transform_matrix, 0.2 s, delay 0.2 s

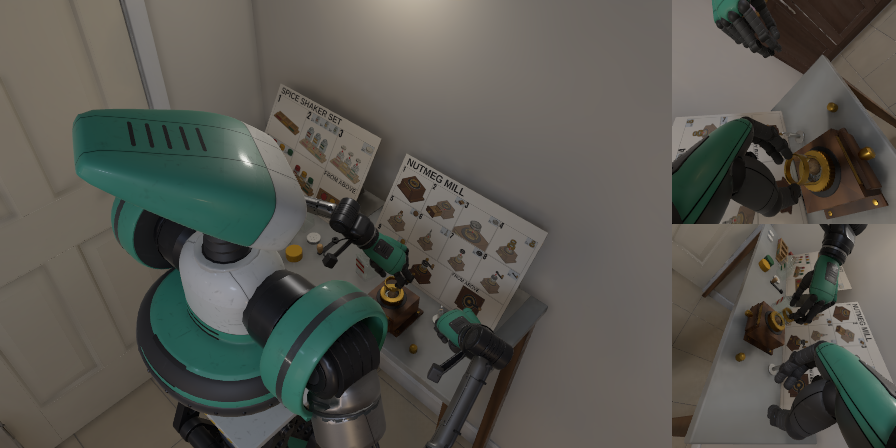R 352 -229 1034, 30 -1 -96, 32 94 9, 27, tips 15 26 124, 24 68 126, 6 68 125, -10 40 66, -21 39 60. L 417 -3 1012, 32 6 -95, -18 98 1, 31, tips 14 -23 124, 23 -68 124, 6 -70 125, -10 -41 64, -22 -40 58. Base. Camera -301 -533 2051, 51 51 -70, 70 -71 -1
right matrix: -0.900 0.321 0.295 0.352 0.333 0.943 -0.010 -0.229 -0.282 0.089 -0.955 1.034; gripper: 0.027; thumb: 0.015 0.026 0.124; index: 0.024 0.068 0.126; middle: 0.006 0.068 0.125; ring: -0.010 0.040 0.066; little: -0.021 0.039 0.060
left matrix: -0.932 -0.176 0.317 0.417 -0.165 0.984 0.063 -0.003 -0.323 0.006 -0.946 1.012; gripper: 0.031; thumb: 0.014 -0.023 0.124; index: 0.023 -0.068 0.124; middle: 0.006 -0.070 0.125; ring: -0.010 -0.041 0.064; little: -0.022 -0.040 0.058
base: 0.000 0.000 0.000

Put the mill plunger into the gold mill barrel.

right matrix: -0.900 0.321 0.295 0.353 0.333 0.943 -0.009 -0.230 -0.281 0.090 -0.956 1.034; index: 0.024 0.068 0.125; middle: 0.006 0.068 0.126; little: -0.021 0.040 0.060
left matrix: -0.932 -0.176 0.317 0.417 -0.165 0.984 0.062 -0.005 -0.323 0.005 -0.946 1.012; gripper: 0.034; thumb: 0.015 -0.023 0.124; index: 0.023 -0.072 0.125; middle: 0.007 -0.071 0.125; ring: -0.010 -0.040 0.066; little: -0.022 -0.039 0.060
